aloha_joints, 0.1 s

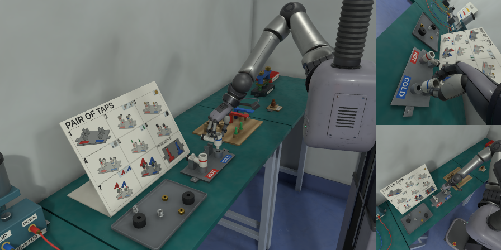R joints 153 52 -1 135 -130 -10 49, 392 -166 98, 5 -3 -100, 72 69 1, 20, tips 13 23 104, 21 55 106, 6 56 105, -8 36 47. Torso joints 767. Base. Camera 228 861 639, 23 -87 -43, -97 -25 -3
[2.676, 0.905, -0.017, 2.354, -2.266, -0.179, 0.855, 0.25, 0.013, 0.023, 0.104, 0.021, 0.055, 0.106, 0.006, 0.056, 0.105, -0.008, 0.036, 0.047, 0.767, 0.000, 0.000, 0.000]

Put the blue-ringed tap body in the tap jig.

[2.669, 0.917, -0.018, 2.350, -2.272, -0.175, 0.852, 0.06, 0.015, 0.041, 0.098, 0.018, 0.044, 0.102, 0.005, 0.048, 0.102, -0.008, 0.036, 0.047, 0.767, 0.000, 0.000, 0.000]
